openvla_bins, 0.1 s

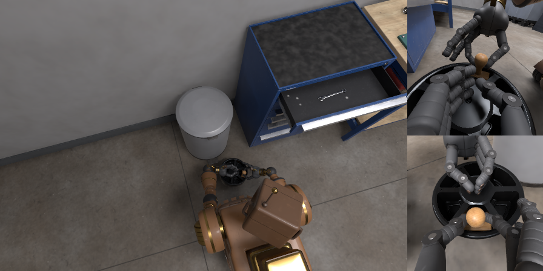R 332 302 1811, -71 14 69, 16 -92 35, 19, tips 0 -18 144, 23 77 146, 0 19 147, -23 79 145. L 257 291 1818, 96 11 24, 1 91 -42, 0, tips 0 10 145, 23 -8 147, 0 -8 146, -23 -8 147. Camera 1975, -3 -36 -93

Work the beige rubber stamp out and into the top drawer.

129 129 128 128 130 131 8 128 128 128 128 128 128 128 128 128 128 128 128 128 128 129 128 127 127 0 128 128 128 128 128 128 128 128 128 128 128 128
